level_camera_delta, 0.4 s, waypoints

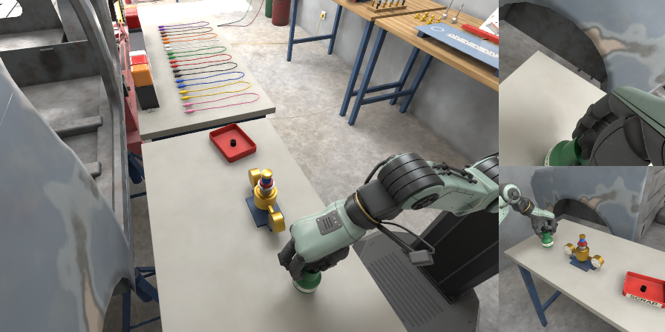R 126 547 230, 0 100 0, -99 0 -15, 33, tips 19 29 149, 31 81 150, 8 82 150, -13 50 69. Camera 642, 0 73 69, 100 0 0

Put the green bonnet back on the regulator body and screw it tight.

R500497500500500500484t502526493i498488497m499486495r500501498
